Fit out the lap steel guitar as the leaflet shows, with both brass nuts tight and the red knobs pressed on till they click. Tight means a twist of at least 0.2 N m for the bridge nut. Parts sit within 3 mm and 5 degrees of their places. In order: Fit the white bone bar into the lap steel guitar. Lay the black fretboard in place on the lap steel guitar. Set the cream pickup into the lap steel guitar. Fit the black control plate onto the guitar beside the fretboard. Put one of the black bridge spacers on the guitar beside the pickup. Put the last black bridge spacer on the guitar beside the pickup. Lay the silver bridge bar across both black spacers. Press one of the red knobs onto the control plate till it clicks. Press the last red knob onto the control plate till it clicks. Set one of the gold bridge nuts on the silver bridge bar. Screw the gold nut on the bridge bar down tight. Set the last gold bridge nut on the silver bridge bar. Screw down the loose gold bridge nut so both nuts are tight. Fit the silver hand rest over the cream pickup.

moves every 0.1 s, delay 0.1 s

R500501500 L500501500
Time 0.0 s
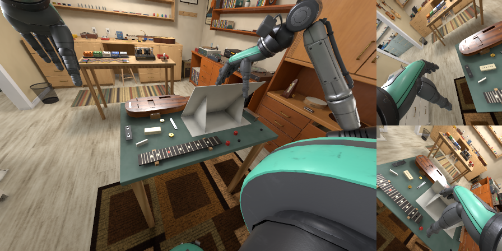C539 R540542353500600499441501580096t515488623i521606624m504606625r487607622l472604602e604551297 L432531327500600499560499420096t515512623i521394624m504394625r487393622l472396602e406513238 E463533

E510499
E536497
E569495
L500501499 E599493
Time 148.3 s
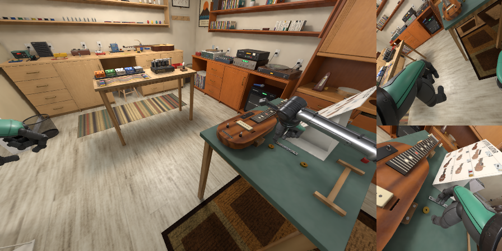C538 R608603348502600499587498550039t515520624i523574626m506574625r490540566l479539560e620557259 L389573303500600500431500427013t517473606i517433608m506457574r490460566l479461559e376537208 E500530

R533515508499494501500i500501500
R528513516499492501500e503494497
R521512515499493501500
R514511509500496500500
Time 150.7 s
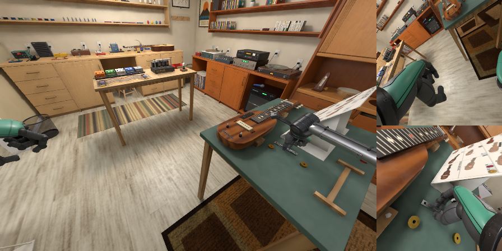C538 R619616354501600499581500559011t515531625i524556626m506557626r490540566l479539560e620559258 L389573304500600500431500427013t517473606i517433608m506457574r490460566l479461559e376537208 E500530

Rt501505499i499497499m500498499
Rt501511497i499493498m500496497r500500497l500500498
Rt502517494i498491497m500494496
Rt502517494r500500497l501500497
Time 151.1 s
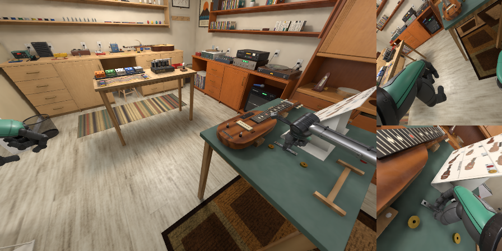C538 R619616354501600498581500559009t515531624i524555625m506556625r490540564l479539558e620559258 L389573304500600500431500427013t517473606i517433608m506457574r490460566l479461559e376537208 E500530

R502503502t502517495i498491497m500493497r500500497
R502497502r500500497l501501497
R501490502r500500497
R498481503r500500497l500500498
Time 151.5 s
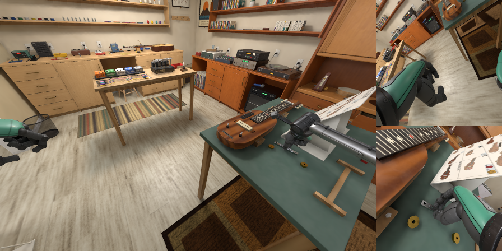C538 R619613354501600498581500559009t515532624i524555626m507556625r490540561l479540555e620558257 L389573303500600500431500427013t517473606i517433608m506457574r490460566l479461559e376537208 E500530

R494476504r500500497l500500498
R484477506500501500500
R473480510r499501498l500501498
R463484513500502501500
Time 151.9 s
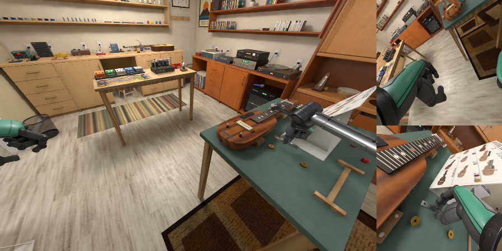C538 R612603356501600499581500559009t515532624i524555626m507556625r490540558l479540553e619557260 L389573303500600500431500427013t517473606i517433608m506457574r490460566l479461559e376537208 E500530

R457486515500503500500e484500525
R453487516500504500500r500501499l500501499e479499529
R451486516499503500500
R451486516499503500500
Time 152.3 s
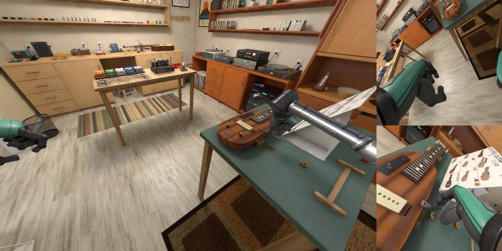C538 R592596362501600499584500555009t515532624i524555626m507556625r490541557l478541551e610558272 L389573303500600500432500427013t517473606i517433608m506457574r490460566l479461559e376537208 E500530

R451487515500503500500t503517495r500502499
R451486516500503500500
R451486516500503501500
R455489515500503501500e463491527
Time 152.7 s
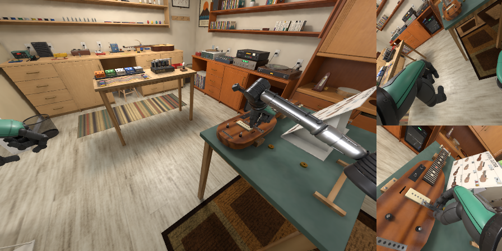C538 R571589368501600499586500550009t515532624i524555626m507556625r490543556l478541551e596557284 L389573303500600500431500427013t517473606i517433608m506457574r490460566l479461559e376537208 E500530

R460494513500503500500e465490522
R472505510
R483516506
R493519503
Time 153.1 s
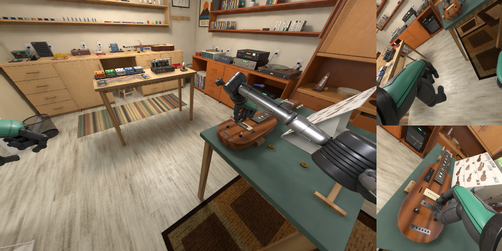C538 R558590371501600499588500548009t515532624i524555626m507556625r490543556l478541551e586556290 L389573303500600500431500427013t517473606i517433608m506457574r490460566l479461559e376537208 E500530

R499515503
R501509502
hold
hold
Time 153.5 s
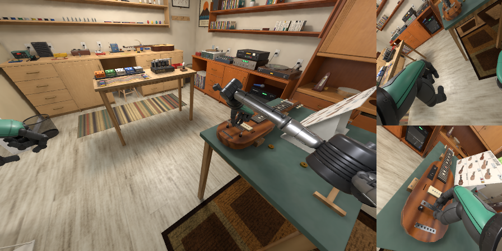C538 R557594371501600499588500548009t515532624i524555626m507556625r490543556l478541551e585558290 L389573303500600500431500427013t517473606i517433608m506457574r490460566l479461559e376537208 E500530

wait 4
R501503501
R501503500499499501500
R501503500500498502500
R501504500500498502500
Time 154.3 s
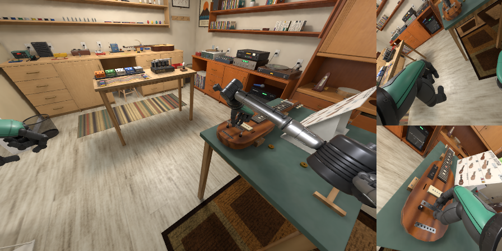C538 R557594371499600499587501550009t515532624i524555626m507556625r490543556l478541551e586558289 L389573303500600500431500427013t517473606i517433608m506457574r490460566l479461559e376537208 E500530

R501505500500499502500
R501505500
R501505501
R501504502
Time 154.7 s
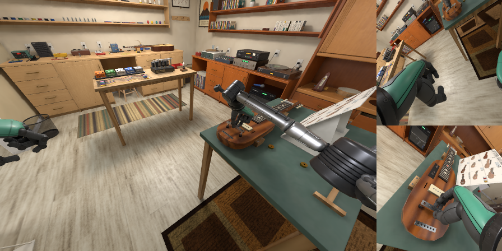C538 R557595370498600499586502550009t515532624i524555626m507556625r490543556l478541551e587559288 L389573303500600500431500427013t517473606i517433608m506457574r490460566l479461559e376537208 E500530

R500504502
R500505502
R501506502
R501506501
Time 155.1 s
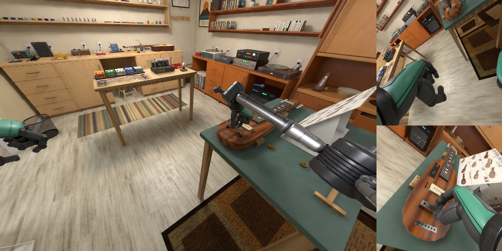C538 R557597370498600499586502550009t515532624i524555626m507556625r490543556l478541551e587560288 L389573303500600500431500427013t517473606i517433608m506457574r490460566l479461559e376537208 E500530

R501507501
R501507501
R501507502
R501506502
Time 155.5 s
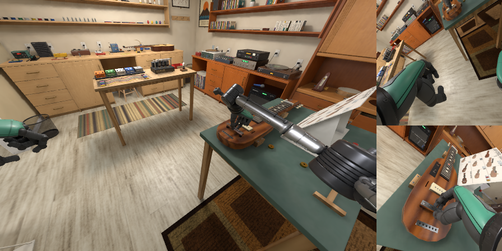C538 R557599370498600499586502550009t515532624i524555626m507556625r490543556l478541551e587561288 L389573303500600500431500427013t517473606i517433608m506457574r490460566l479461559e376537208 E500530

R500505501
R500505501
R501504502
R501503502
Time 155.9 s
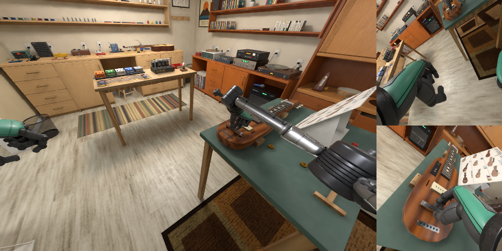C538 R557600370498600499586502550009t515532624i524555626m507556625r490543556l478541551e587561288 L389573303500600500431500427013t517473606i517433608m506457574r490460566l479461559e376537208 E500530

R501503502
hold
hold
hold
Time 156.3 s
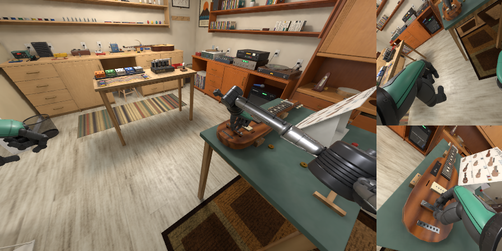C538 R557600370498600499586502550009t515532624i524555626m507556625r490543556l478541551e587561288 L389573304500600500431500427013t517473606i517433608m506457574r490460566l479461559e376537208 E500530

Rt501508498i499496499m499496499
Rt499500500i500499500m500499500
Rt500499500i500501500m500501500
Rt500499500i500502500m500502500
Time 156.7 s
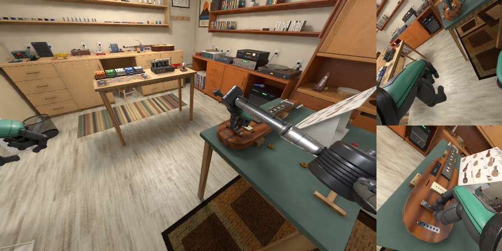C538 R557600370498600499586502550012t515530625i524556626m507557626r490543556l478541551e587561288 L389573304500600500431500427013t517473606i517433608m506457574r490460566l479461559e376537208 E500530

Rt500499500i500503500m500503500
Rt500498500i500503500m500503500
Rt500493499i500511499m500509499r500498504l500499501
Rt500488499i500515499m500514499r500499504l501498505
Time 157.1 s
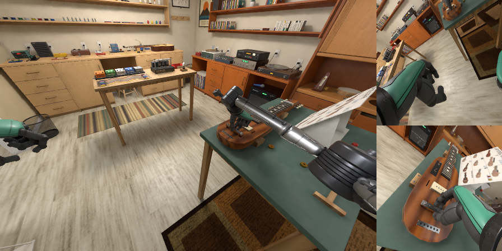C538 R557600370498600499586502550023t515525624i524564626m507564625r490542558l478541552e587561288 L389573303500600500431500427013t517473606i517433608m506457574r490460566l479461559e376537208 E500530

Rt501486500i500517500m500516500r500498507l500499504
Rt500491500l500499503
Rt500497500r500499505l500500502
Rr500500502
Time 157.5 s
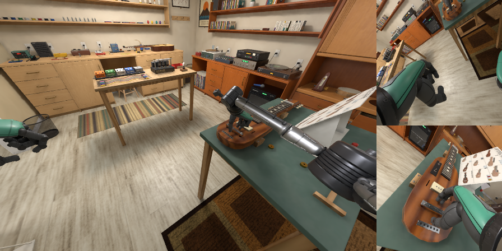C538 R557600370498600499586502550047t515515624i524578626m507577625r490540564l478540556e587561288 L389573303500600500431500427013t517473606i517433608m506457574r490460566l479461559e376537208 E500530

Rt500501500r500500502l501500502
hold
Rl500500502
R501501501
hold
R501501502
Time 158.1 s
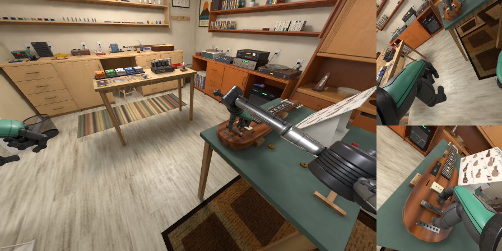C538 R557600370498600499586502550047t515516624i524578626m507578625r490540566l478540559e587561288 L389573303500600500431500427013t517473606i517433608m506457574r490460566l479461559e376537208 E500530

R501498502
R501493502
R505488501500498500500
R510485500500497500500
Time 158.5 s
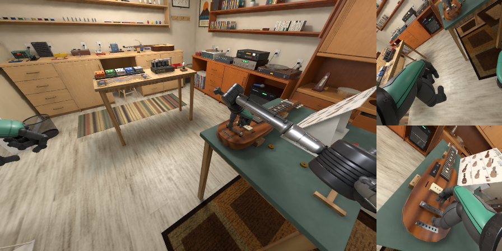C538 R558595370498600499586502552047t515516624i524578626m507578625r490540566l478540559e588560288 L389573303500600500431500427013t517473606i517433608m506457574r490460566l479461559e376537208 E500530

R517484500499495500500
R523484500499493500500
R525487500500492500500e520490492
R523491500500492500500
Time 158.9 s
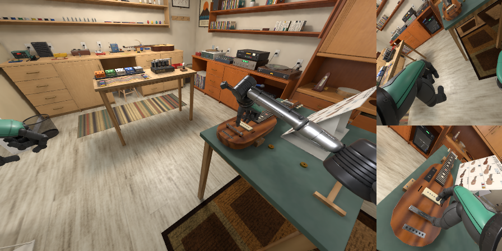C538 R567588369498600499580502560047t515516624i524578626m507578625r490540566l478540559e595557285 L389573303500600500431500427013t517473606i517433608m506457574r490460566l479461559e376537208 E500530

R518498500500494500500
R510505502
R504509502
hold
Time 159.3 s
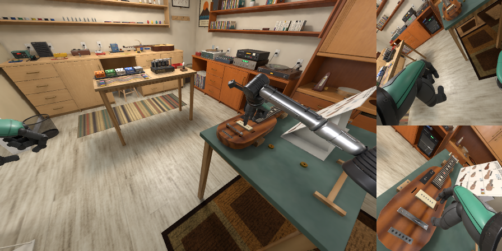C538 R571589369499600499577502563047t515516624i524578626m507578625r490540566l478540559e599556282 L389573303500600500431500427013t517473606i517433608m506457574r490460566l479461559e376537208 E500530

hold
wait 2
B503500498
B507501494
B512502489
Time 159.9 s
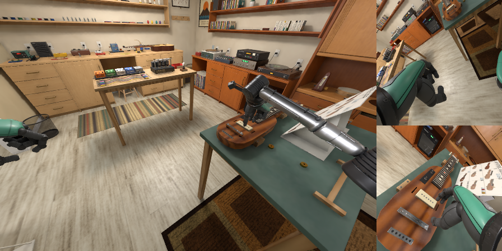C538 R571589370499600499578502563047t515516624i524578626m507578625r490540566l478540559e599557283 L389573304500600500432500427013t517473606i517433608m506457574r490460566l479461559e376537210 E500530

B517502485
B522502481
B527503478
B531503474
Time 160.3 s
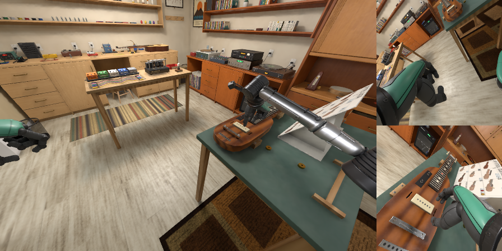C538 R571589369499600499578502563047t515516624i524578626m507578625r490540566l478540559e600557283 L389573303500600500432500427013t517473606i517433608m506457574r490460566l479461559e376537211 E500530

B534503471
B536504468
B539504466
B542504464
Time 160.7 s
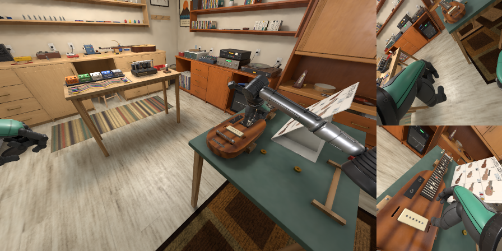C538 R571589369499600499578502563047t515516624i524578626m507578625r490540566l478540559e599557283 L389573303500600500431500427013t517473606i517433608m506457574r490460566l479461559e376537208 E500530

B543504463
B543504463
B545502460
B546501459
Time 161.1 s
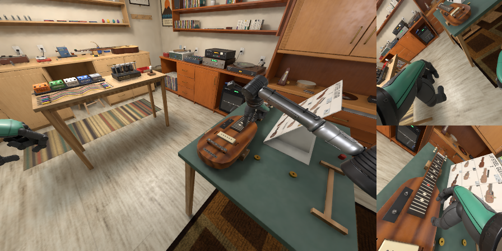C537 R568589371498600500578502563047t515516624i524578626m507578625r490540566l478540559e592557288 L386572306499600501431500427013t517473606i517433608m506457574r490460566l479461559e370538214 E500530

B543503463
B540505467
B538506469
B534505471
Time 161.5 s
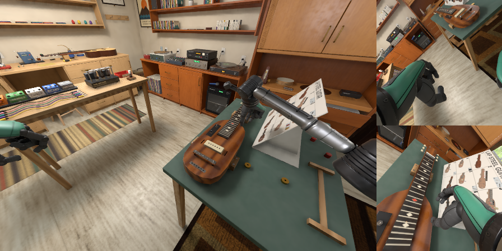C538 R567590371499600498577502563047t515516624i524578626m507578625r490540566l478540559e592557286 L385574306500600499431500427013t517473606i517433608m506457574r490460566l479461559e371537212 E500530

B530504473
B527503476
B524503480
B519502484
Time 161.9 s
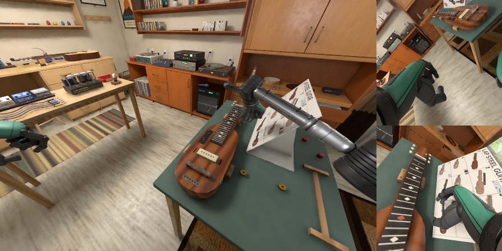C538 R567590371499600499578502563047t515516624i524578626m507578625r490540566l478540559e592557287 L385574306500600500431499427013t517473606i517433608m506457574r490460566l479461559e371537212 E500530

B514502487
B509501491
B506499497
hold
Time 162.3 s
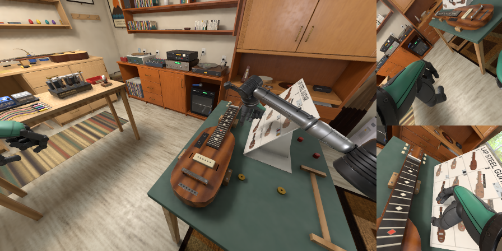C538 R567590371498600499578502563047t515516624i524578626m507578625r490540566l478540559e592557286 L385573306500600500431499427013t517473606i517433608m506457574r490460566l479461559e371537212 E500530

hold
hold
hold
hold
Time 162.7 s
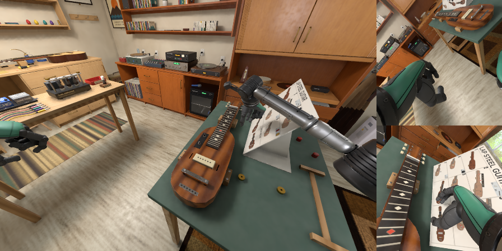C538 R567590371499600499578502563047t515516624i524578626m507578625r490540566l478540559e592557286 L385573306500600500432500427013t517473606i517433608m506457574r490460566l479461559e371537212 E500530

L500501501
hold
hold
hold
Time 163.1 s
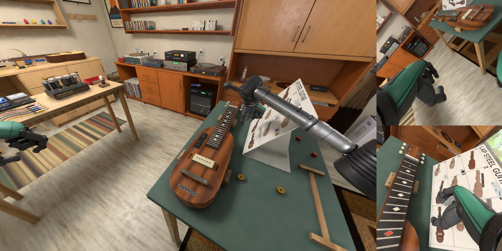C538 R567590371499600499578502563047t515516624i524578626m507578625r490540566l478540559e592557286 L385573305500600500432500427013t517473606i517433608m506457574r490460566l479461559e371537212 E500530

R505494499500497500500 B500500500
R511485496500493500500
R518473492500489500500
R522466490500486500500 L501501501
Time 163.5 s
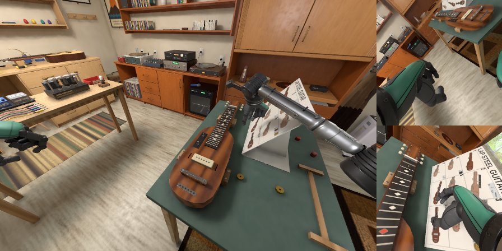C538 R570585369499600499573502568047t515516624i524578626m507578625r490540566l478540559e598555283 L385573305500600500432500427013t517473606i517433608m506457574r490460566l479461559e371537212 E500530

R525462489499484500500
R525459488499483500500
R526458487500485500500
R528459486500488500500
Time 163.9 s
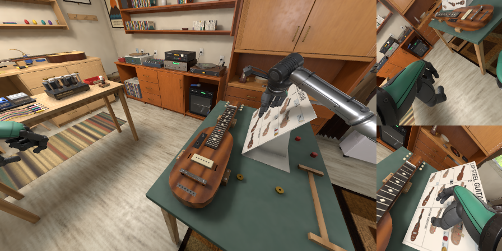C538 R582566363500600498553501585047t515516624i524578626m507578625r490540566l478540559e608549275 L386574305500600500431500427013t517473606i517433608m506457574r490460566l479461559e371537212 E500530

R531460485500493500500e522480476
R533462486e520481476
R534465486499503501500e517483478
R536470485499507500500
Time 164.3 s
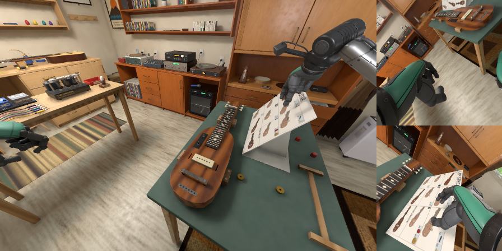C538 R594551357500600499548501588047t515516624i524578626m507578625r490540566l478540559e613543270 L386574306500600500431500427013t517473606i517433608m506457574r490460566l479461559e371538213 E500530

R541482484500506500500
R546497484500501500500
R546514486500495500500
R544526489500491500500
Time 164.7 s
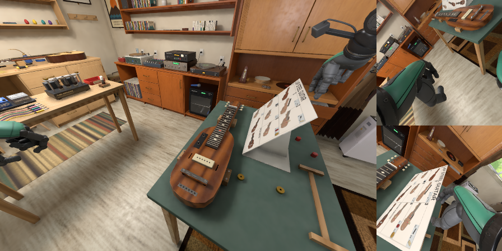C538 R612545349500600498552501585047t515516624i524578626m507578625r490540566l478540559e619541259 L386574306500600500431500427013t517473606i517433608m506457574r490460566l479461559e371537212 E500530

R541533491500488499500
R539535493500487499500
R538536495501487500500 L499501502
R537538497501487500500
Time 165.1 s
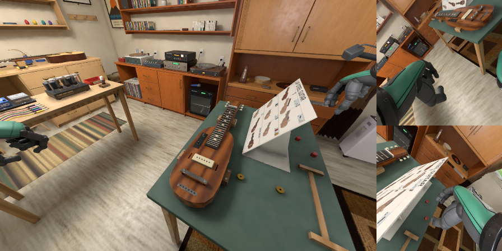C538 R631561344501600498533501594047t515516624i524578626m507578625r490540566l478540559e624542246 L386573306500600500432500427013t517473606i517433608m506457574r490460566l479461559e371537212 E500530

R533541504500487500500
R527544512500488500500
R520545522501489500500
R513545529501490499500
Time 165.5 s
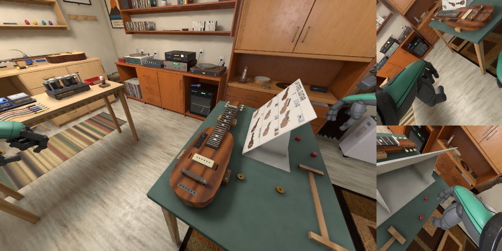C538 R641577346500600498518502598047t515516624i524578626m507578625r490540566l478540559e624545246 L386573306500600500431500427013t517473606i517433608m506457574r490460566l479461559e371537213 E500530

R507544534500491499500
R504542535500493499500e491510521
R504539534501494499500
R505535531501495499500
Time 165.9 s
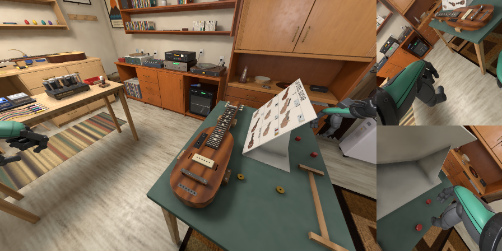C538 R643596360501600499504501600047t515516624i524578626m507578625r490540566l478540559e617552261 L386573306500600500431500427013t517473606i517433608m506457574r490460566l479461559e371537212 E500530

R504531526501496500500
R504525521501497500500
R504520515
R504514510500499499500
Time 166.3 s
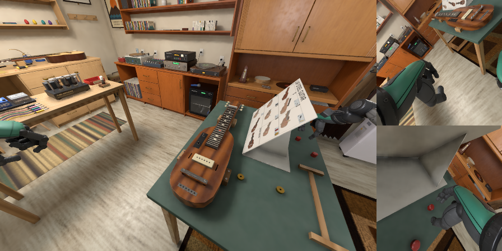C538 R643606367501600499498501600047t515516624i524578626m507578625r490540566l478540559e608554273 L386573306500600500431500427013t517473606i517433608m506457574r490460566l479461559e371537212 E500530

R504509507
hold
hold
hold
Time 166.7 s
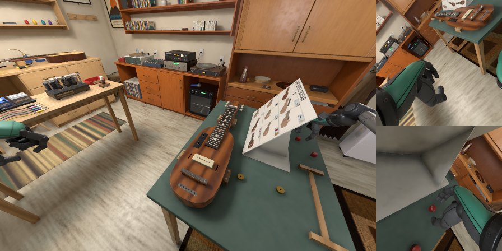C538 R643608368502600499498501600047t515516624i524578626m507578625r490540566l478540559e607555274 L386573306500600500432500427013t517473606i517433608m506457574r490460566l479461559e371537212 E500530

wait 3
R503504508t500505500i500494500m500495500
R502506511501500501500
R503511511t500505500i500493500m500495500
R504516510t500504500i500493500m500495500
